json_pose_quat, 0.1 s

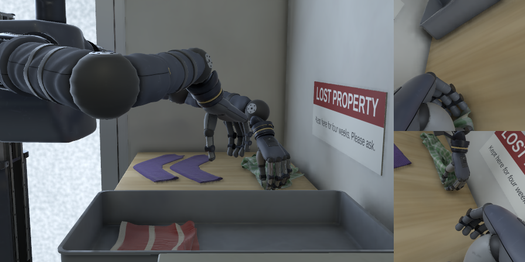R 461 -76 153, 0 0 -100, 66 75 0, 52, tips 15 13 124, 21 81 125, 4 81 125, -13 81 122, -27 82 110. L 588 158 15, 0 0 -100, -39 92 0, 22, tips 15 -21 125, 21 -60 126, 4 -57 125, -12 -61 121, -28 -61 109. Base. Camera 472 -1061 355, -7 99 -15, 100 7 0
{"right": {"position": [0.461, -0.076, 0.153], "rotation": [0.001, -0.356, -0.935, 0.002], "gripper": 0.052, "thumb": [0.015, 0.013, 0.124], "index": [0.021, 0.081, 0.125], "middle": [0.004, 0.081, 0.125], "ring": [-0.013, 0.081, 0.122], "little": [-0.027, 0.082, 0.110]}, "left": {"position": [0.588, 0.158, 0.015], "rotation": [0.002, -0.201, 0.980, 0.001], "gripper": 0.022, "thumb": [0.015, -0.021, 0.125], "index": [0.021, -0.060, 0.126], "middle": [0.004, -0.057, 0.125], "ring": [-0.012, -0.061, 0.121], "little": [-0.028, -0.061, 0.109]}, "base": [0.000, 0.000, 0.000]}

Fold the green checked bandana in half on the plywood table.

{"right": {"position": [0.463, -0.076, 0.152], "thumb": [0.015, 0.014, 0.124], "little": [-0.027, 0.083, 0.110]}, "left": {"position": [0.588, 0.158, 0.009], "rotation": [0.000, -0.201, 0.979, -0.001], "gripper": 0.009, "thumb": [0.015, -0.029, 0.124], "index": [0.021, -0.054, 0.126], "middle": [0.004, -0.052, 0.125], "ring": [-0.012, -0.057, 0.121], "little": [-0.028, -0.055, 0.109]}, "base": [0.000, 0.000, -0.001]}
